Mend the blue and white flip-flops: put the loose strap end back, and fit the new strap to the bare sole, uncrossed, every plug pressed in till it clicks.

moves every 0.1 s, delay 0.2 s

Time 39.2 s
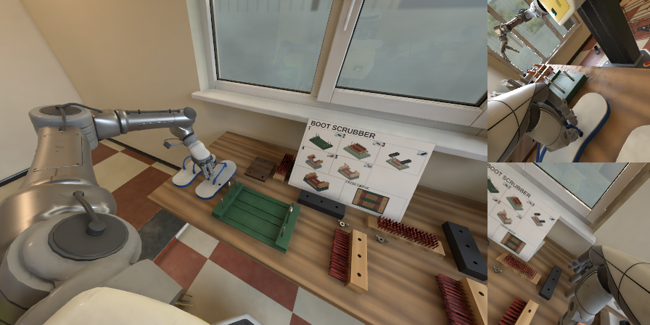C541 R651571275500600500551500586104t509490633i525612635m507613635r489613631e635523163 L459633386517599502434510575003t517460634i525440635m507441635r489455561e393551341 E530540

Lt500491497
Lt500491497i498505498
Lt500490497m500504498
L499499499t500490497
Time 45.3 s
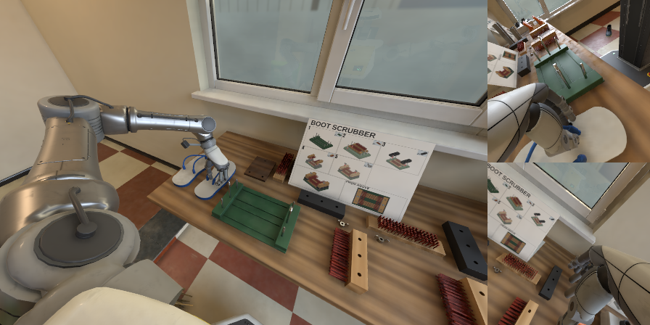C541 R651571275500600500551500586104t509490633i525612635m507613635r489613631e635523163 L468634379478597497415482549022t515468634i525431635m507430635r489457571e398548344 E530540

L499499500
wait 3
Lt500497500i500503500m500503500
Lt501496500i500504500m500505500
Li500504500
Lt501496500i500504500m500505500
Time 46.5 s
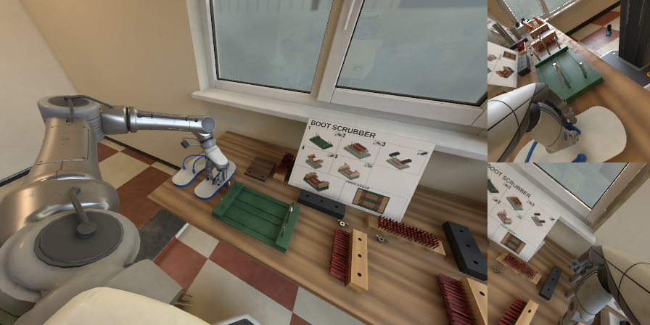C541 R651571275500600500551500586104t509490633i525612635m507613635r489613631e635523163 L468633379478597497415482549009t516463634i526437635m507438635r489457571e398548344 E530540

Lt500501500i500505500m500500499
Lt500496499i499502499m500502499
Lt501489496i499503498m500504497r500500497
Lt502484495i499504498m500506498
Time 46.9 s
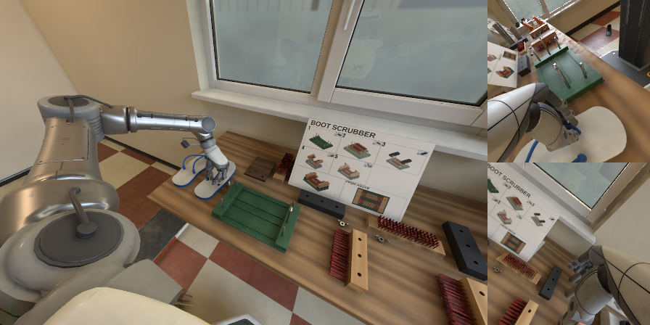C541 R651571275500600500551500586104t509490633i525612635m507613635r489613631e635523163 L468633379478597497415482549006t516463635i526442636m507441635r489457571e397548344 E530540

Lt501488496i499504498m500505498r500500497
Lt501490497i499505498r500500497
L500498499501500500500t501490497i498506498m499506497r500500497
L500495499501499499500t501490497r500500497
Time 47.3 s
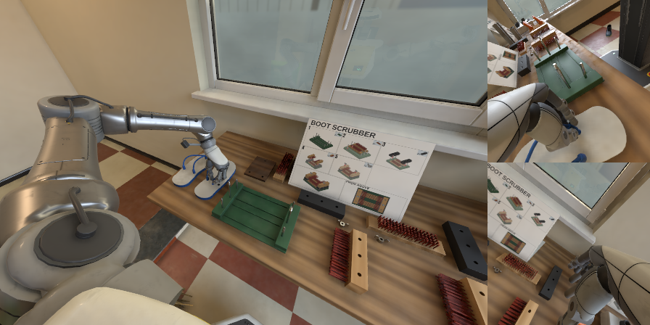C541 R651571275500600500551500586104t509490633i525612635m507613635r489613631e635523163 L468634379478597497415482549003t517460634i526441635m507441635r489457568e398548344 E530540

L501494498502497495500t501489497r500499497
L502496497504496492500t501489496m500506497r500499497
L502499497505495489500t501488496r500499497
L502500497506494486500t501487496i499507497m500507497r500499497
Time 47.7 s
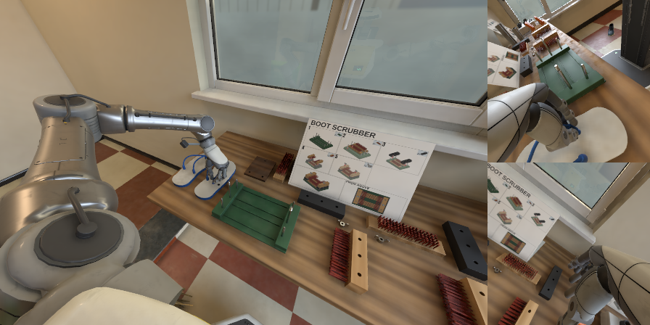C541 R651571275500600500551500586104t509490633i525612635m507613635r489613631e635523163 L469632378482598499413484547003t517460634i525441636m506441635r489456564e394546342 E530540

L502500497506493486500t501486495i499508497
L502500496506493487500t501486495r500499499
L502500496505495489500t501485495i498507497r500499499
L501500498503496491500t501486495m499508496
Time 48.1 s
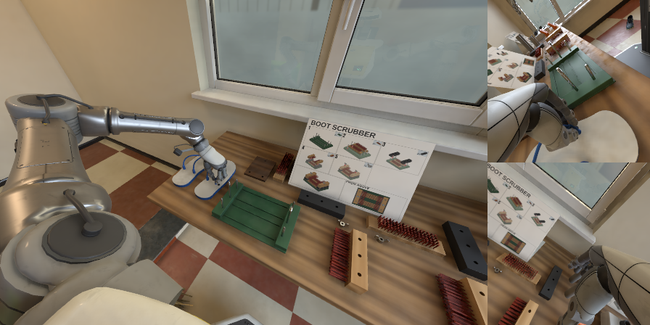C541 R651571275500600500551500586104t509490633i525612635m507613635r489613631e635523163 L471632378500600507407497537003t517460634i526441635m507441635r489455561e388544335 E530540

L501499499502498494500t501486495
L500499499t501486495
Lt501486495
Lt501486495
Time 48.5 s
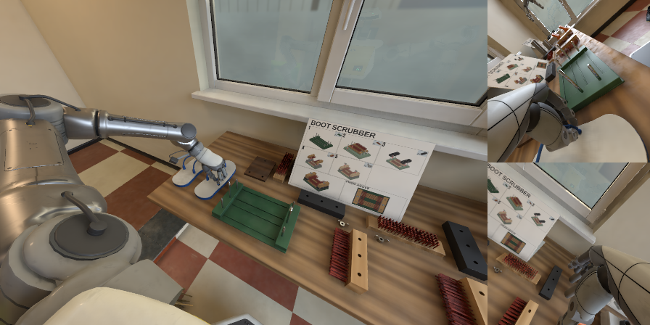C541 R651571275500600500551500586104t509490633i525612635m507613635r489613631e635523163 L472632378510599511406506533003t517460634i526441635m507442635r489454560e385544333 E530540

Lt501486495
Lt501486495
Lt501486495
L500500498t501486495
Lt501486495
Lt501486495
Lt501486495
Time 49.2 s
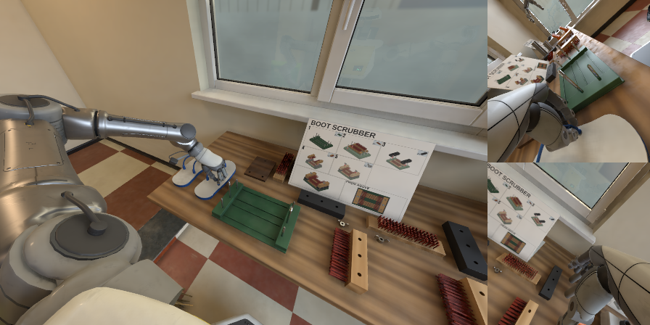C541 R651571275500600500551500586104t509490633i525612635m507613635r489613631e635523163 L472633377511599511406506533003t517460634i526441635m507442635r489454560e385544333 E530540

Lt501486495
Lt501486495
L499498500t501486495
Lt501486495
L500499500t501486495
L501502500t501486495i498506498
L501504500t500486495
L500506499t500486495
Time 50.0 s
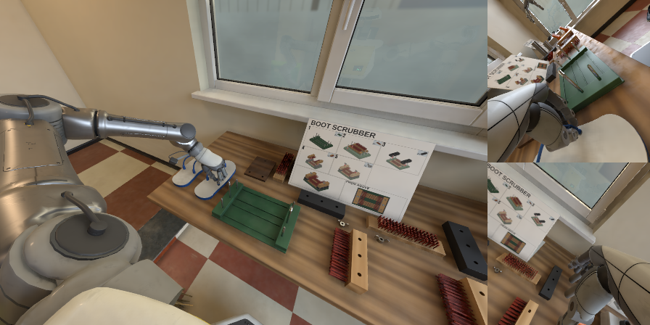C541 R651571275500600500551500586104t509490633i525612635m507613635r489613631e635523163 L472633378511599511406506533003t517460634i526441635m507442635r489454560e385544333 E530540

L500507499t500486495i499507497e503500503
L500509499t500486495e504501504
L500511499t500486495e503506504
L499513499t500486495
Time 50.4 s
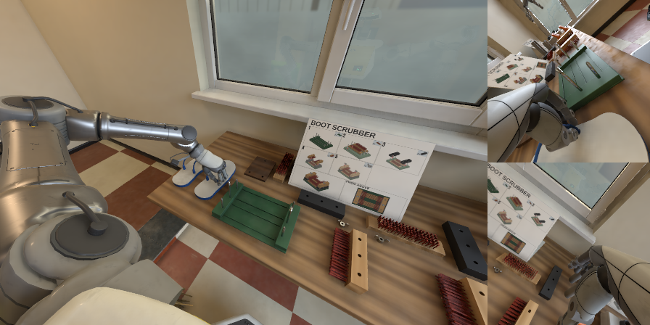C541 R651571275500600500551500586104t509490633i525612635m507613635r489613631e635524164 L472635378511599512406506533002t517460634i526441635m507442635r489454560e386545335 E530540

L499512499t500486496
L500510499t500486496
Lt501486495m500506497
Lt501485495
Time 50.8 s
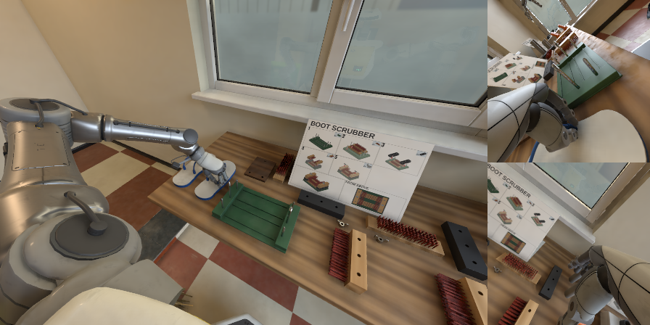C540 R651572275500600500551500586104t509490633i525612635m507613635r489613631e635524164 L472638378511599512406506533002t517460634i526442635m507443634r489454560e387546335 E530540

L500503499t501485495i498506498
L499499499t501485495
L500499499t501485495
Lt501486495
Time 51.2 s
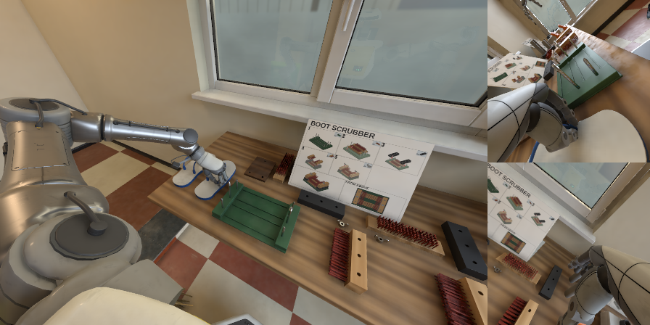C541 R651572275500600500551500586104t509490633i525612635m507613635r489613631e635524164 L472637378510599511406506533002t517460634i526441635m507442634r489454560e386546335 E530540

Lt501486495
Lt501486496m499507497
Lt501489497i499505498m499505498
L500499499t500496499i500502499m500502499
Lt500500499i500499500m500499500
L500499499t500501500
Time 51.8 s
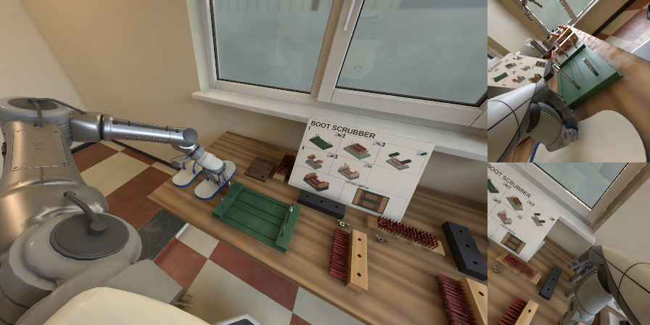C541 R651571275500600500551500586104t509490633i525612635m507613635r489613631e635523163 L472637378511599511406506533004t517462634i526441635m507442635r489454560e386546334 E530540

L500497499i500499500m500499500
L500490499t500501500i500499500m501499500
L500481499t500502500i500497500m501497500
L499471499t499507500i500491500m500490500r500501503
L499463500t498510500i500488500m499485499r500501506
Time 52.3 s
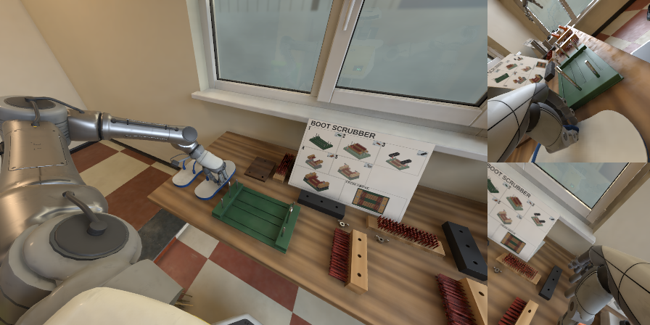C541 R651571275500600500551500586104t509490633i525612635m507613635r489613631e635523163 L472632377511599511406506533010t516464634i526438635m508438635r489454560e386544333 E530540

L495461502500501500500t498512500i500488500m499484499r500501507
L491463503500503500500t498511500i500489500m500488500r500501506
L488465505499504500500t498510500i500490500m500491501r500501505
L487468506499504499500t499506500r500501504
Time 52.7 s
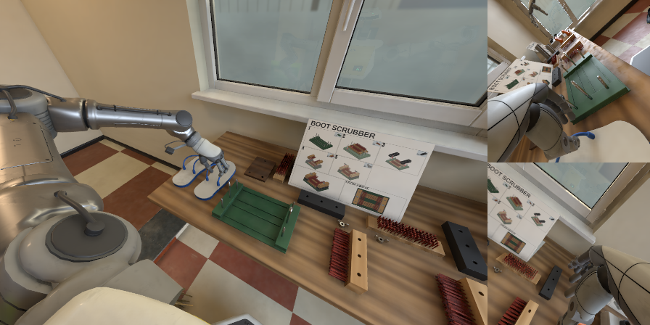C541 R651571275500600500551500586104t509490633i525612635m507613635r489613631e635523163 L470618378511599512407506535037t514476634i526424635m507421634r489455567e383537330 E530540

L488474506499503499500t500502500m500498500
L492483504499502500500
L496491501
L498497500500501500500
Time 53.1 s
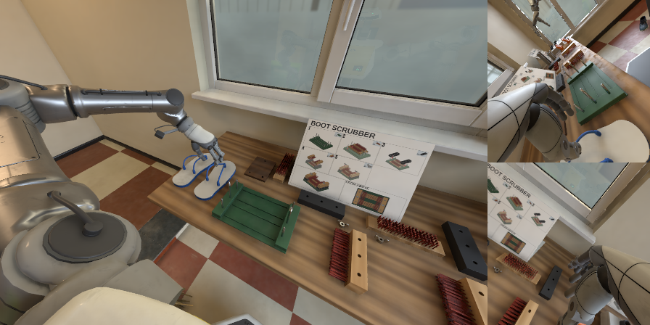C541 R651571275500600500551500586104t509490633i525612635m507613635r489613631e635523163 L466607381512599510408507539048t513481634i526418635m507417635r489456571e382534327 E530540

hold
hold
hold
hold
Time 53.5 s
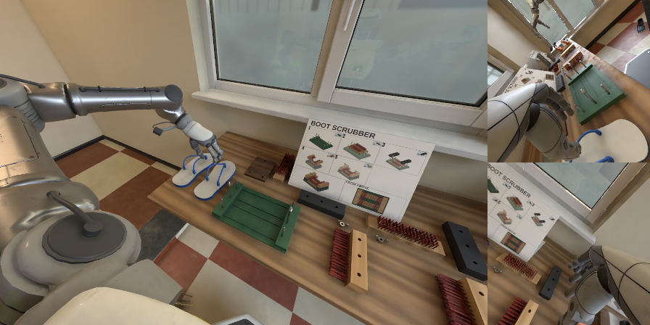C541 R651571275500600500551500586104t509490633i525612635m507613635r489613631e635523163 L465606381512599510409507540047t513481634i526418635m507417635r489456571e382534327 E530540

hold
hold
hold
hold
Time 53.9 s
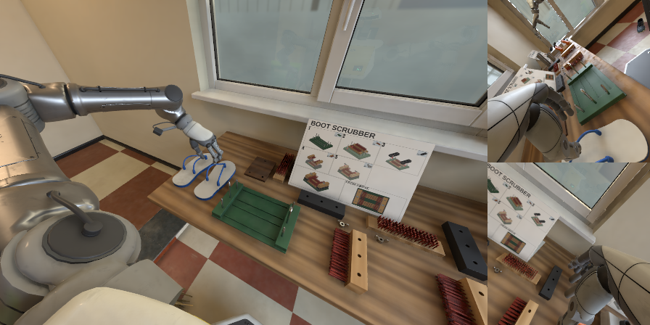C541 R651571275500600500551500586104t509490633i525612635m507613635r489613631e635523163 L465606381512599510409507540047t513481634i526418635m507417635r489456571e382534327 E530540

hold
hold
hold
hold
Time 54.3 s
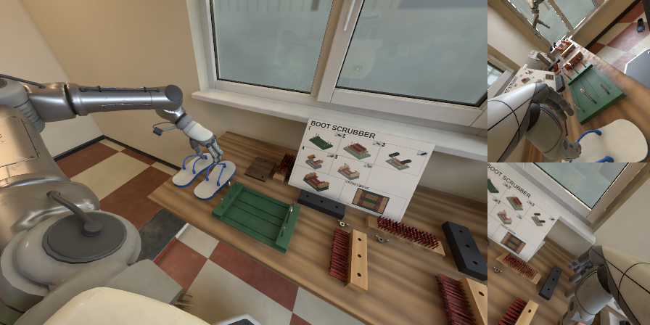C541 R651571275500600500551500586104t509490633i525612635m507613635r489613631e635523163 L465606381512599510409507540047t513481634i526418635m507417635r489456571e382534327 E530540

done
